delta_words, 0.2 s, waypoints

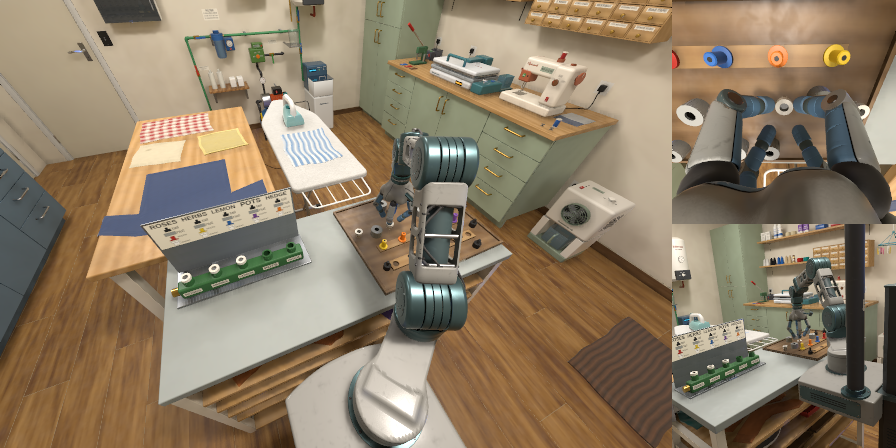R 204 628 653, 0 100 0, -93 0 36, 41, tips 0 -30 157, 30 0 158, 0 30 158, -30 0 157. Base. Head -23 46. Camera 703, 0 72 70, 100 0 0

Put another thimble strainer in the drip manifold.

R down 27 near 1 tipaway 0 close 2t500501500i497500499m500496499r502500499 B500500500
